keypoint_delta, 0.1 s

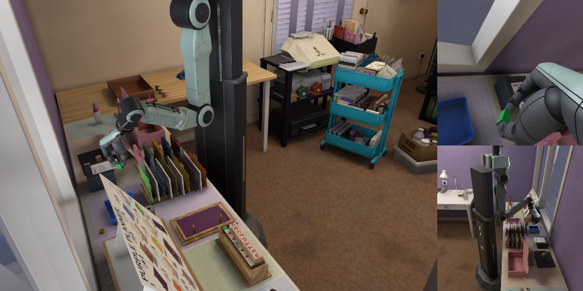R -417 705 1051, 8 100 4, -94 7 34, 8, tips 20 37 148, 21 74 150, 8 54 75, -14 52 67. Base. Camera 888, -2 52 85, 100 4 0

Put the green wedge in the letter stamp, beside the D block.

R533492489510491448527496444t502515496i503485495m500500500r500500500 B500500500
